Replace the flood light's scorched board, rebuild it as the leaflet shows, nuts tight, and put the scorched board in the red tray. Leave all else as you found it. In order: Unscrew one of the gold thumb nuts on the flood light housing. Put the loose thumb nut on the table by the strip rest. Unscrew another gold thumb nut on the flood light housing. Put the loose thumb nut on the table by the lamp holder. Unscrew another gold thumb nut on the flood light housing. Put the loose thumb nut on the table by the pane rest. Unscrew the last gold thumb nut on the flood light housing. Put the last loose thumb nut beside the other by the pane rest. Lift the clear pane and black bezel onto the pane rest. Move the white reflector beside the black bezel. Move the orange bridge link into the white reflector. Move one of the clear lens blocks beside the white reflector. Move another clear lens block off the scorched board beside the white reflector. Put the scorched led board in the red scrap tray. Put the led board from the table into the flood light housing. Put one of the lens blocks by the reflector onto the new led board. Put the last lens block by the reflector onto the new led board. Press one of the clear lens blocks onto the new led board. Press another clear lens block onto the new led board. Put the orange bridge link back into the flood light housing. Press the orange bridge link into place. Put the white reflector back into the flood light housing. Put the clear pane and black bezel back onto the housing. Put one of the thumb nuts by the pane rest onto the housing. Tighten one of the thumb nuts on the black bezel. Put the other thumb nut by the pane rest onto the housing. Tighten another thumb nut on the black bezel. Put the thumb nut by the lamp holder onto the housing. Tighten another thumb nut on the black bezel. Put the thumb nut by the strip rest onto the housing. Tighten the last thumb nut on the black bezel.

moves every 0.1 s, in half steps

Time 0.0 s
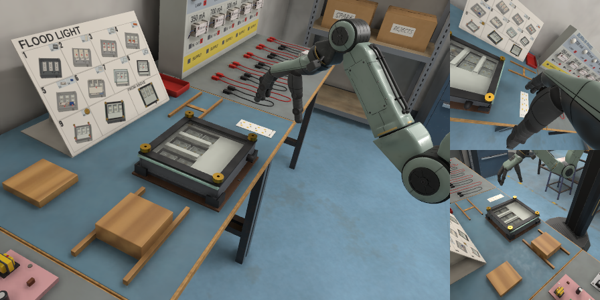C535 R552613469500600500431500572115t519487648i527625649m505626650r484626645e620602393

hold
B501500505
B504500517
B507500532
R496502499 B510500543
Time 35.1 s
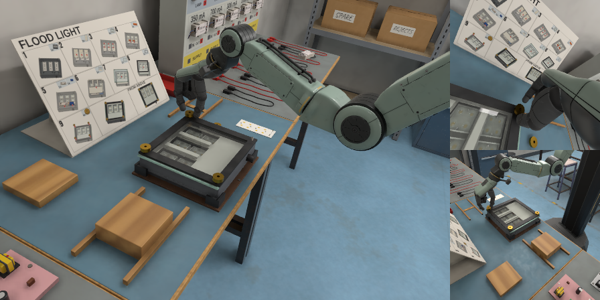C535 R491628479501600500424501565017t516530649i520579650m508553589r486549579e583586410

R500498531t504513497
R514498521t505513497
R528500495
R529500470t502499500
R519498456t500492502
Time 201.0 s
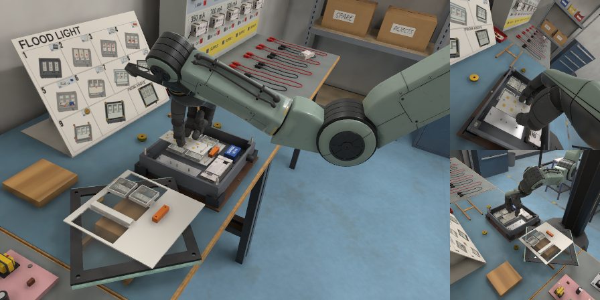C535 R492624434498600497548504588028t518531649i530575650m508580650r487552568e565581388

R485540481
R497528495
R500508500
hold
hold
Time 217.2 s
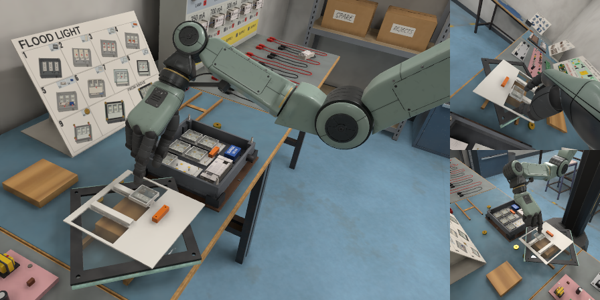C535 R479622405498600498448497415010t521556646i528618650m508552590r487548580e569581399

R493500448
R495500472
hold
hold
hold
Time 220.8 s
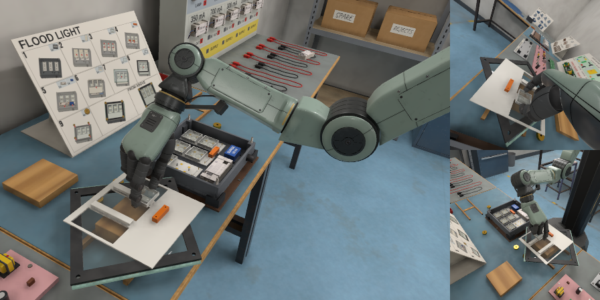C535 R478631397499600499447499415009t521554646i528612650m508552590r487548580e571584395

R502468506
R511462526
R524468552
R532480574
R537492587500498500500
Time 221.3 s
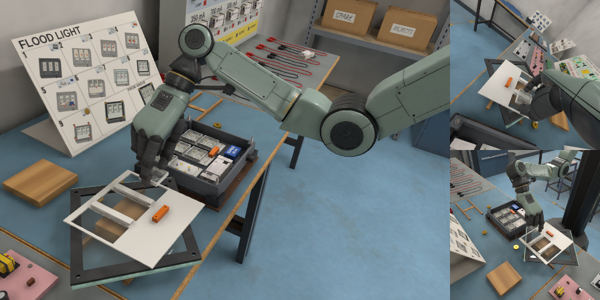C535 R482623404499600499447499415009t521554646i528612650m508552590r487548580e572583400

R540500591
R540502591
R540506589
R536512583499498498500
R525528555
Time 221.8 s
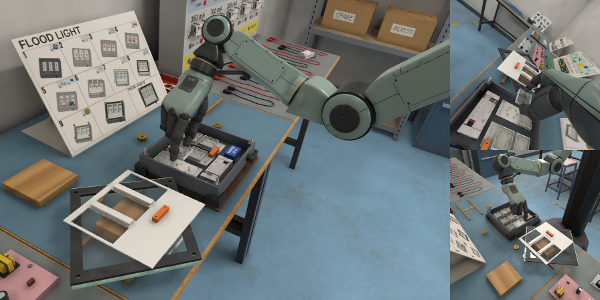C535 R494624431499600499448498415009t521554646i528612650m508552590r487548580e575581412

R511538526
R504528507502500499500
hold
hold
hold
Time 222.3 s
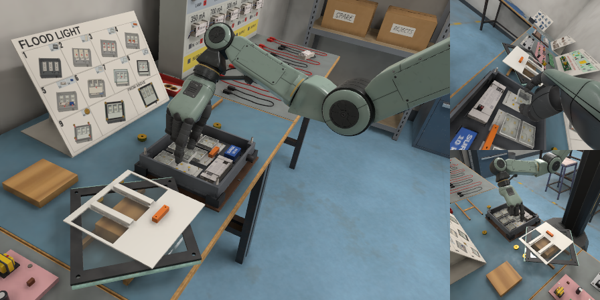C535 R495630435499600499448499414009t521554646i528612650m508552590r487548580e576580413

R499518498496502501500
R499534498494504502500
R501532498494504502500
R500522500
R500516500
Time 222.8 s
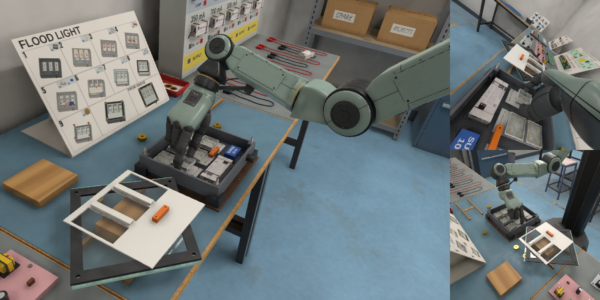C535 R496636434498600495446495416009t521554646i528612650m508552590r487548580e577581413

R500512500
hold
hold
hold
Rt500491503i500501500
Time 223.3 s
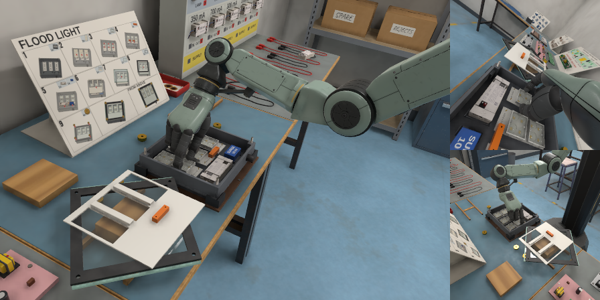C535 R496638434498600495446495416009t521554646i528612650m508552590r487548580e577581413

Rt499487504
Rt499484504
Rt499494502
Rt499497501i500501501
Rt499500500i500501500
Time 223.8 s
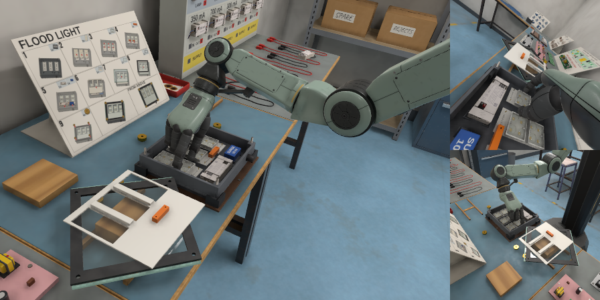C535 R495638434498600495446495416017t520547649i528613651m508552590r487548580e577581413

Rt499501499i500503500
Ri500504499
hold
Rt499500499
Rt499501499
Rt500502499i500500501
Rt501500500i500502500
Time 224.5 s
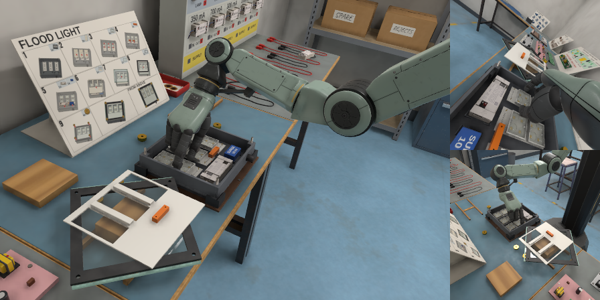C535 R496638434498600495446495416015t519550647i528617650m508552590r487548580e577581413

Rt501499501i500502500
R500498500i500503499
R500494500i500504499
R500490500i500505499
R500478500i500505498
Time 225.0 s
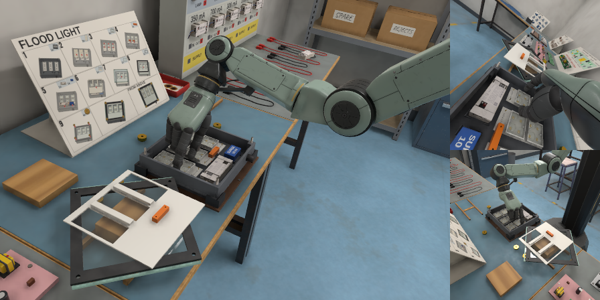C535 R496637435498600496446495416017t520549648i528618651m508552590r487548580e577581413

R499466498
R499476498i500504498
R499492498i500502499
Rt500501500i500499501
Rt500502500i499497501
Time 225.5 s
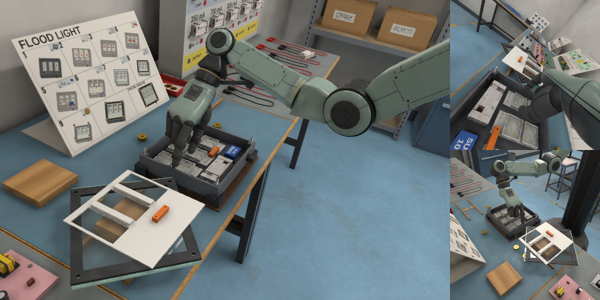C535 R495632434498600495446495416018t520549648i528621649m508552590r487548580e577581413

Rt499494501i499491501
Rt499494501i499483502
Ri501481502
hold
Ri501487501
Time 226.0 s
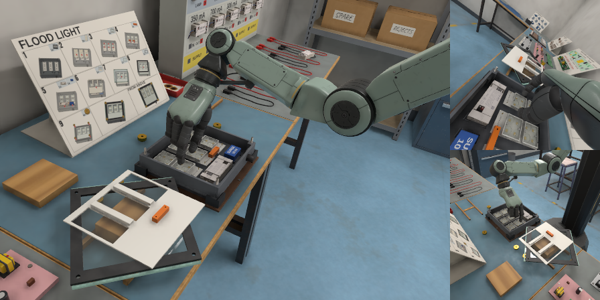C535 R495632434498600495446495416012t519544649i528598652m508552590r487548580e577581413

Ri500488501
Ri499488500
Ri499487499
Ri499486499
Ri499487498
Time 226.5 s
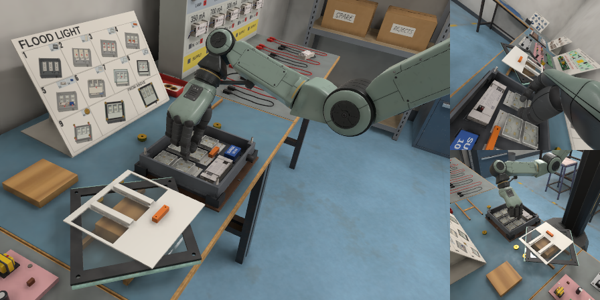C535 R495632434498600495446495416001t519544649i527577652m508552590r487548580e577581413

Ri500490498
hold
hold
R488502478506488498500
R477504460510478497500
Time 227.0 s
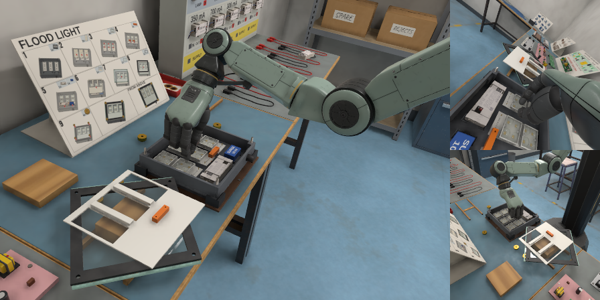C535 R494632432499600498451498413000t519544649i527569650m508552590r487548580e576580413

R481512466507482496500
R492522486
R499522498
R502522501
R501524502500500500500i499501501
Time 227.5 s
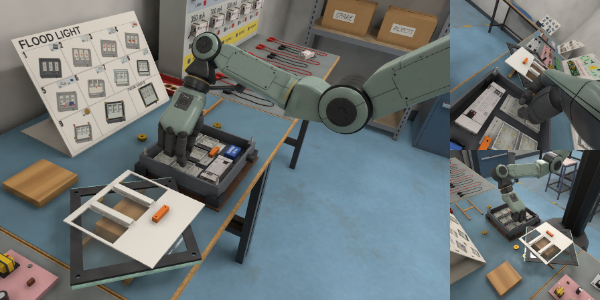C535 R492635428500600500456499410000t519544649i527568649m508552590r487548580e572578411

R501522502
R501510504t501500499i499501501
R501500504i499503502
R501492502t501500500i500504502
R500486500i501504501
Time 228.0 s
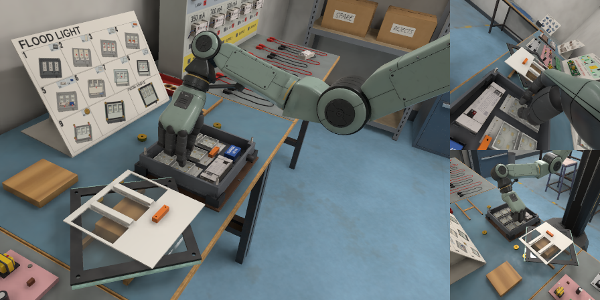C535 R492634429500600500456500410000t520543648i527570651m508552590r487548580e572579411

Rt500500501i501500500
R500494500t499500500i500498499
hold
hold
R478500510
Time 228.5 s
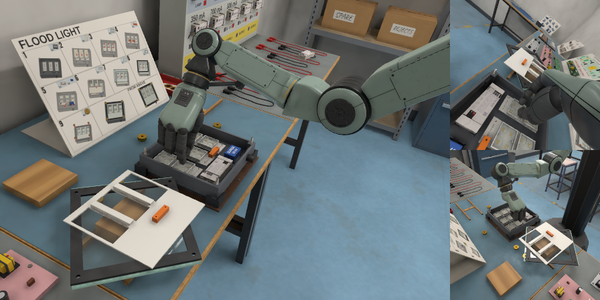C535 R492632429500600500456500410000t519544648i527569650m508552590r487548580e572579411

R456500520
R448500524
R452502523
R467506517
R487514507
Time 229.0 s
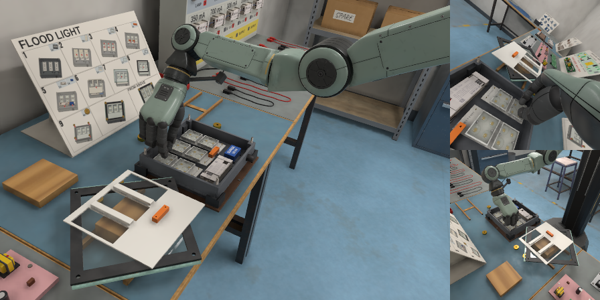C535 R480634434501600500456500410000t519544648i527569650m508552590r487548580e560563418

R498520501
R500520500
R501522502i501500499
R501522502t501502500i501501499
R501514504i501503500
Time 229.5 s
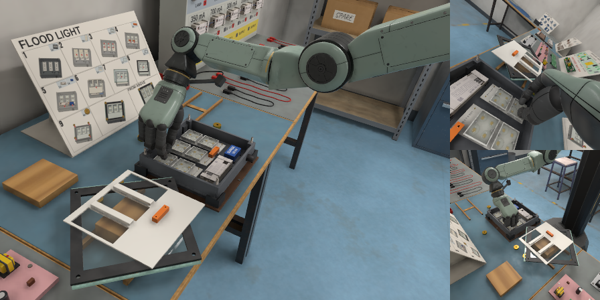C535 R480635434500600500456500410000t520544649i528569649m508552590r487548580e559561418

R502502501i500503501
R502492499t499500500i499500501
R502486499i498496500
R502486499i499498500
R502492499t500499500
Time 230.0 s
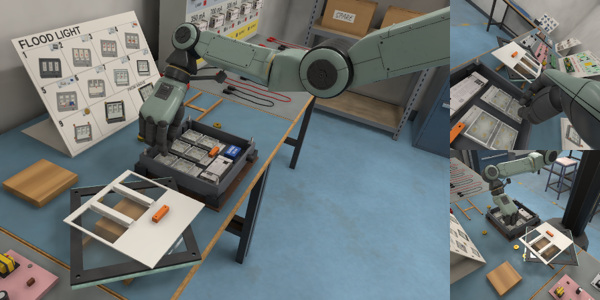C535 R480632434500600500456500410000t519544649i526568650m508552590r487548580e560564418

hold
Ri501501500
Rt500498500i500501500
R500482494t500495500i494505500
R502454485t500492500i494508500
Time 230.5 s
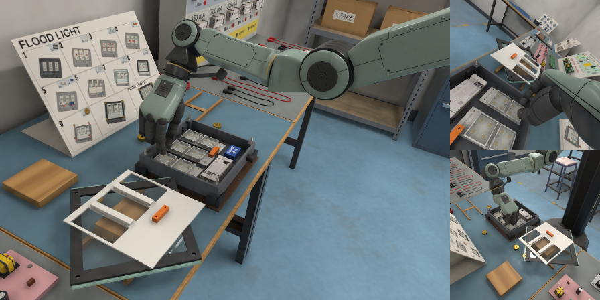C535 R480629433500600500456500410003t519540649i523572650m508552590r487548580e561564417

R504450462t500490500i495511500
R508468430498500501500t500489500i497511500
R511486406t500489500i498511500
R510496398t500491500i499509500
R509500394498502501500
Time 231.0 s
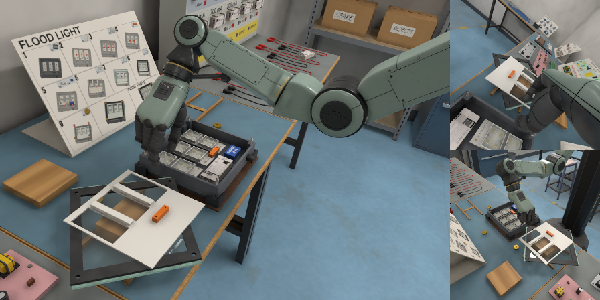C535 R482623412499600500456500410027t519525649i520588650m508552590r487548580e567577405

R511502392
R511502394
R511500394496500501500
R508500405
R507500426
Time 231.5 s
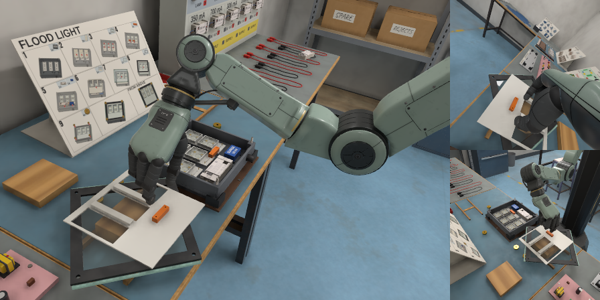C535 R485623384498600499455498411029t519523649i520589650m508552590r487548580e574587391

R504500453
R503502481
R501500496
hold
hold
R503522503498500501500
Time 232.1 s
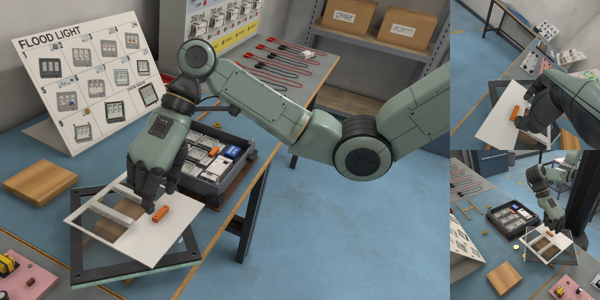C535 R485623380498600498455498411029t519523649i520589650m508552590r487548580e575589388

R503544505
R503544503
R501530502
R500516500500500500500
hold
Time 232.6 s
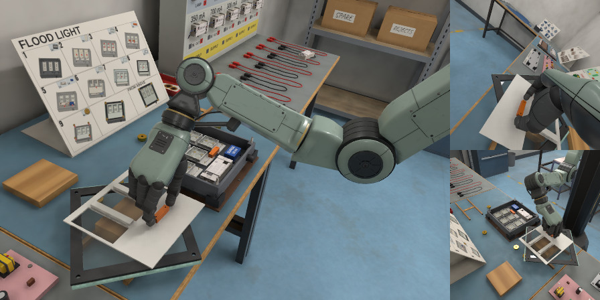C535 R486631380499600497455497411029t519523649i520589650m508552590r487548580e577590388

hold
Rt501504500i500497500
Rt501506500i500495500
hold
Rt500505500i500495500
Rt500501500i500499500
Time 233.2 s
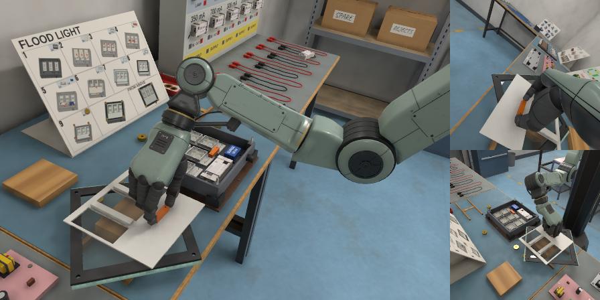C535 R486631380499600497455497411023t519527649i520586650m508552589r487548580e577590388

Rt500504499i500496499m500500499r500500498
Rt501508498i501492498m500500496r500500496
hold
Rt501508499m500500496r500500496
Ri501493499m500500496r500500497
Rm500500496r500500497
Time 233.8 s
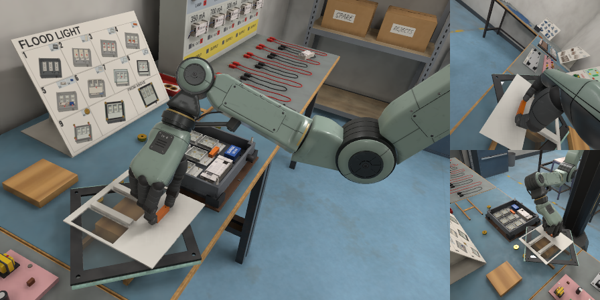C535 R486632380499600497455497411022t520528648i520584650m508552584r487549574e577590388

Rm500500496r500501497
hold
Rm500500496r500501497
hold
R500492500m500501497r500501497
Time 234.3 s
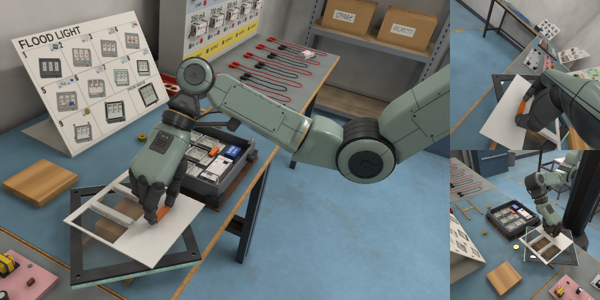C535 R486631380499600497455497411022t520528649i520584650m508553577r487550570e577590388

R500476500
R504464515
R516460543m500501499r500501499
R525468570
R532486589
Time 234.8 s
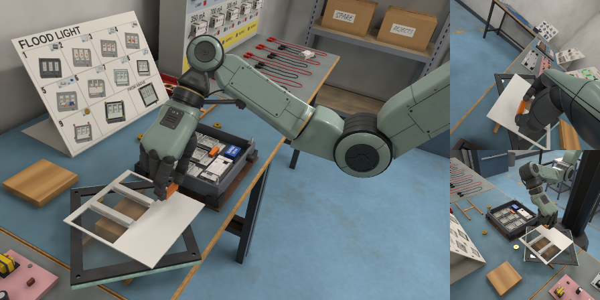C535 R490623391498600497455496411022t520528649i520584650m508554576r487551567e577589392

R535498600
R535500602
R535500600
R535500600
R534506599
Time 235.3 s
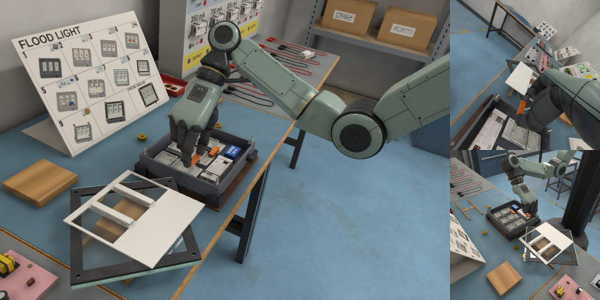C535 R500623419498600497455496411022t520528649i520584650m508554575r487551567e580587404

R533514595502498499500
R525526572
R512536536
R503532510
R500516500
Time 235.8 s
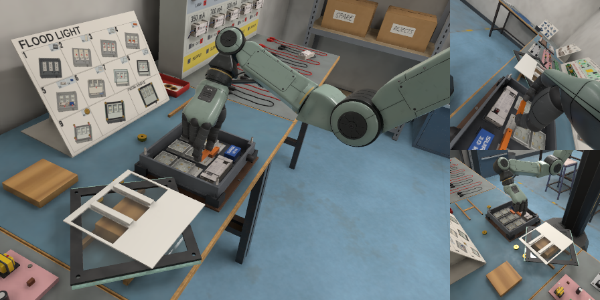C535 R504630432498600497456496410022t520528649i520584650m508554575r487551567e581585411

R500504500
hold
hold
R500512500
R500524500
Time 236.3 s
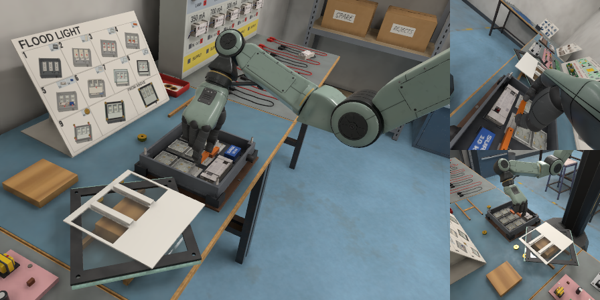C535 R504633432498600497456497410022t520528649i520584650m508554575r487551567e581585411

R500524500
R500516500
R500512500
R500512500
hold
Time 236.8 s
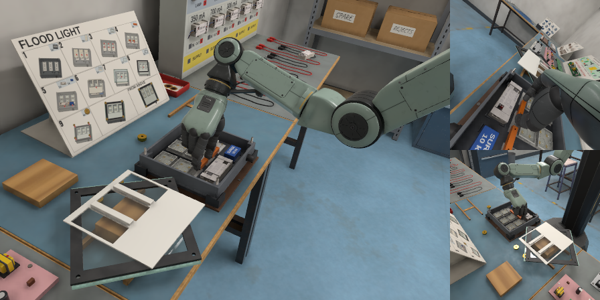C535 R504637432498600497456497410022t520528649i520584650m508554575r487551567e582585410

hold
hold
hold
Rt500504499i500496499
Rt500499500i500499500
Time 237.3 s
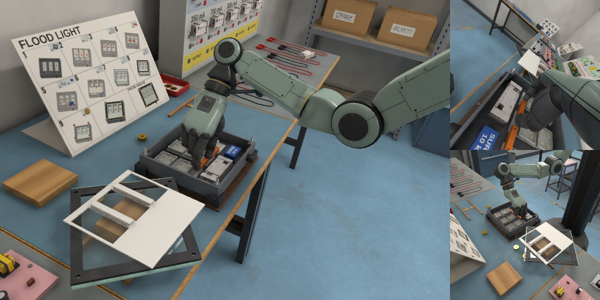C535 R504637432498600497456497410023t520528649i520585650m508554575r487551567e582585410

Ri500501500
hold
Rt500499500i500501500
Ri500501500
Rt500498500i500502500
Rt500498500m500500501r500500501
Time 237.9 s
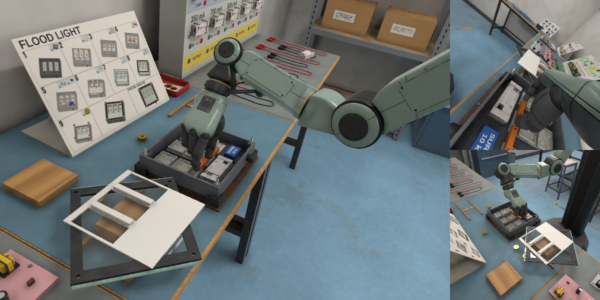C535 R504637432498600497456497410027t519525649i520588650m508554576r487551567e582585410

Rt500498500m500499506r500498506
Rm500499507r500497508
R500490500m500500507r500498508
R500472500m500500507r500499506
R500470500m500499506r500500504
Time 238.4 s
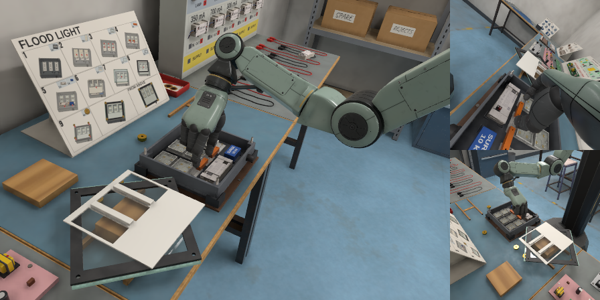C535 R504633432498600497456497410028t519524649i520588650m508553586r487548578e582585410

R500484500m500499504
Rm500500502
hold
hold
Rt502518500i506491501
Rt502519500i506492501
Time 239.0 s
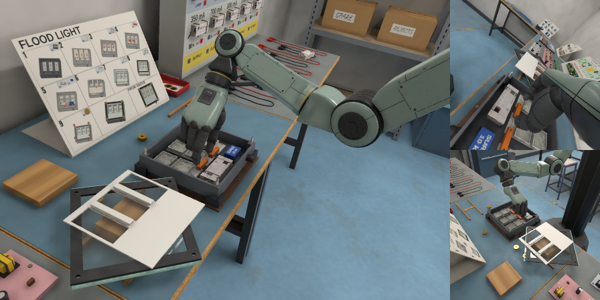C535 R504632432498600497456497410022t520528649i522586650m508553589r487549579e581585411

Ri505492501
Ri503490500
Rt500502500i501489499
hold
Ri500496499
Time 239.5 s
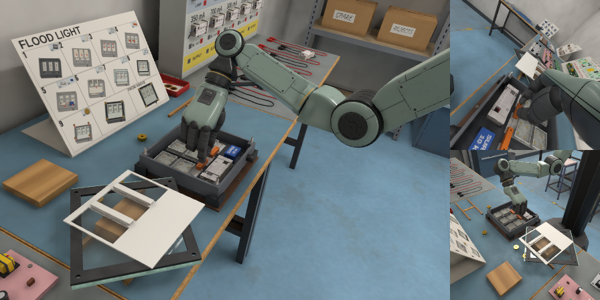C535 R504632432498600497456497410000t521543649i527570650m508553589r487549579e581585411

hold
hold
R496510499503498497500
R494518500505498497500
R494518500
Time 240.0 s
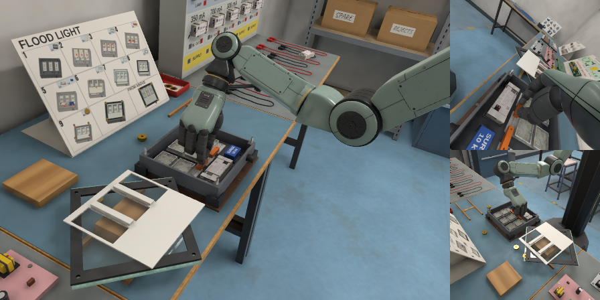C535 R503635432500600499457499410000t521543649i527569650m508553589r487549579e580585410

R498514501502500499500
R500516500
R500520500t498500500i500499500
R500520500t497500500
R500518500
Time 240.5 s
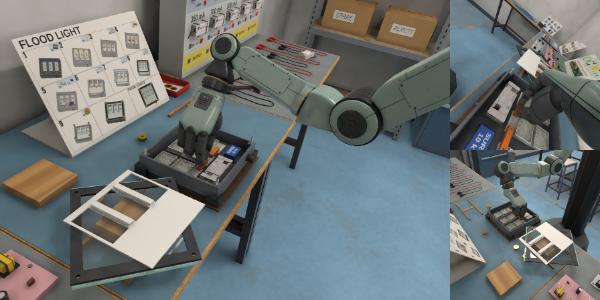C535 R503635432500600500457500410000t522543649i527569650m508553589r487549579e580584410

R500508500t496500501
R500498500t495500501
R500488500t494499500
R500484500
R502488499t502500500
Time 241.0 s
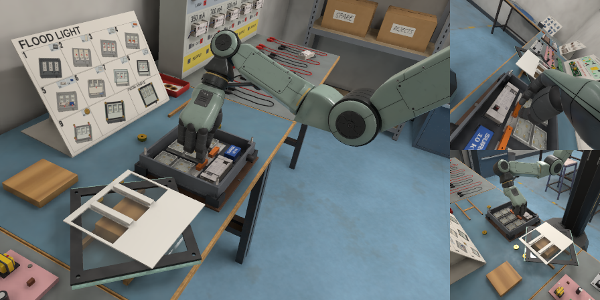C535 R503633432500600500457500410000t516543649i527568650m508553589r487549579e580584410

Rt504500500
Rt504500500
Rt503500500
R499496498
R497472497
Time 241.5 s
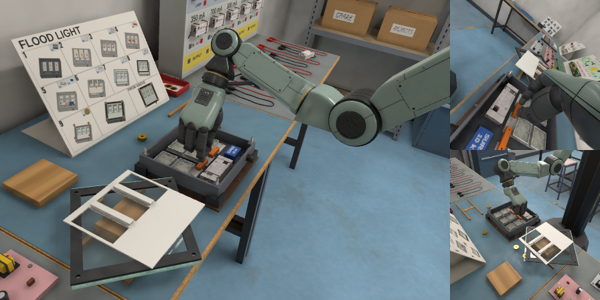C535 R503632432500600500457500410000t522543649i527568650m508553589r487549579e580584410

R493452487
R478454462
R462470435
R452484420
R449494416
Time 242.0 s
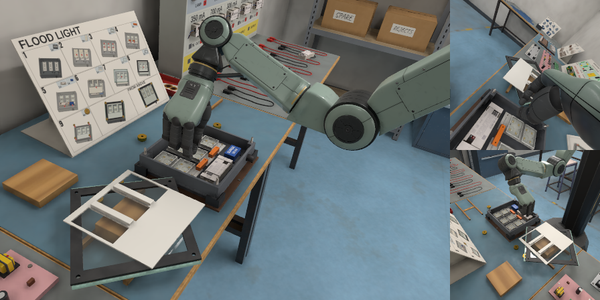C535 R496623419500600500457500410000t522543649i527568650m508553589r487549579e576584406

R449498416498500501500
R451496418
R451496418
R449496416
R450498418
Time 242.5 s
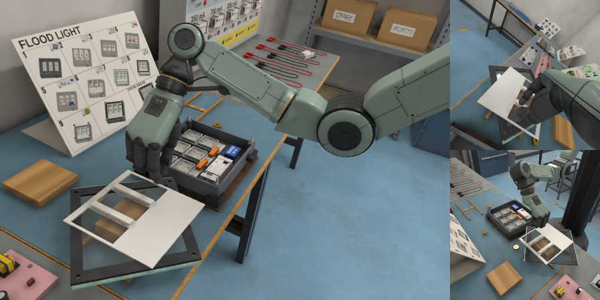C535 R480622394501600500457500410000t522543649i527568650m508553589r487549579e568582396

R452498421499500502500
R462498435
R474498455
R488498478
R497498495
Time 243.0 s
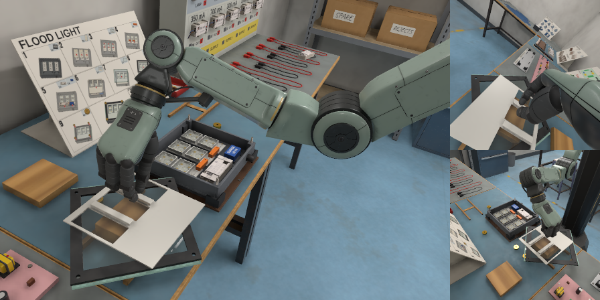C535 R473621381500600500457500410000t522543649i527568650m508553589r487549579e563579390

hold
hold
Rt500499500i500503501m500500501
Rt499487503i501517504m499501514
R500500500t498467503i502536504m498517541
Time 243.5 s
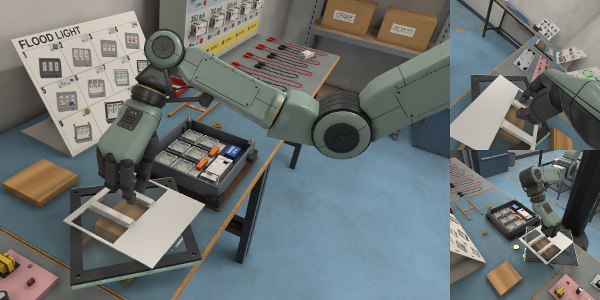C535 R473621381500600499457499410005t521539650i528574652m508552594r487549579e563579390

Rt498454499i503544499m499543554
Rt499459495i502537494m501567540
Ri501521495m502547518
Rm502529502
Rm501511499
